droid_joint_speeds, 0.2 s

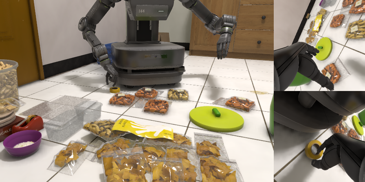R joints -47 33 0 119 43 -50 -62, 185 -263 46, 1 -24 -97, 40 89 -21, 14, tips 12 21 105, 13 58 106, 5 37 62, -8 33 56, -18 33 50. L joints -17 53 6 122 62 -60 -36, 407 311 231, 18 14 -97, -62 79 -1, 81, tips 13 10 103, 18 -89 104, 3 -90 105, -10 -90 102, -24 -88 86. Torso joints 105. Camera 1429 -384 428, -92 21 -32, 22 98 0

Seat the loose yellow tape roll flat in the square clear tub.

[0.02, -0.01, -0.02, -0.05, 0.00, 0.02, -0.02, 0.84, 0.000, 0.000, 0.000, 0.000, 0.000, 0.000, 0.000, 0.000, 0.000, 0.000, 0.000, 0.000, 0.000, 0.000, 0.000, 0.00, 0.00, 0.00, 0.00, 0.00, 0.00, 0.00, 0.00, 0.000, 0.000, 0.000, 0.000, 0.000, 0.000, 0.000, 0.000, 0.000, 0.000, 0.000, 0.000, 0.000, 0.000, 0.000, 0.000]
